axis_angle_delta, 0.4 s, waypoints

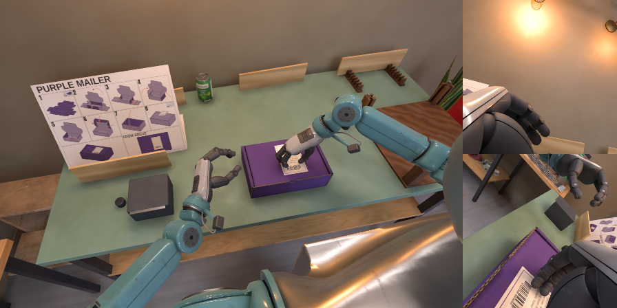R 454 -34 890, 6 0 -100, 3 100 1, 33, tips 15 22 124, 21 70 125, 4 71 126. L 426 159 991, 43 -85 -31, -83 -25 -50, 23, tips 15 -28 125, 21 -66 125, 4 -66 125. Base. Camera 71 215 1517, 58 -9 -81, -19 -98 -4

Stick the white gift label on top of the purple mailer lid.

right position: -0.9 0.0 0.7; rotation: -0.75 0.61 0.25 0.2; thumb: 0.0 0.0 0.0; index: 0.0 0.1 0.1; middle: 0.0 0.0 -0.1
left position: 0.0 0.0 -0.1; gripper: 2.3; thumb: 0.0 0.0 0.0; index: 0.0 0.0 0.0; middle: 0.0 0.0 0.0
base: 0.0 0.0 0.0
